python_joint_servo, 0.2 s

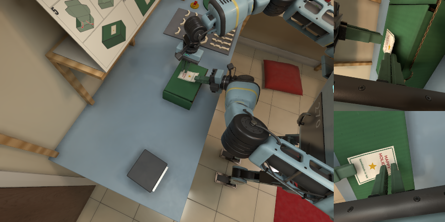R joints 127 24 -120 70 -66 67 -46, 618 -175 104, 1 10 -99, 100 -9 0, 8. L joints 109 -14 -115 84 -162 85 24, 545 -151 95, 92 -9 -38, -38 3 -93, 0. Torso joints 419. Base. Camera 551 343 726, 10 -40 -91, -94 -35 5
right.servo_j([2.218, 0.417, -2.087, 1.218, -1.152, 1.167, -0.810])
right.gripper.move(0.008)
left.servo_j([1.896, -0.239, -2.011, 1.468, -2.831, 1.488, 0.423])
left.gripper.move(0.000)
torso.move(0.419)
base.move(0.000, 0.000, 0.000)

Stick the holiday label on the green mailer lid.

right.servo_j([2.178, 0.398, -2.091, 1.202, -1.170, 1.135, -0.802])
right.gripper.move(0.009)
left.servo_j([1.896, -0.239, -2.011, 1.467, -2.830, 1.487, 0.422])
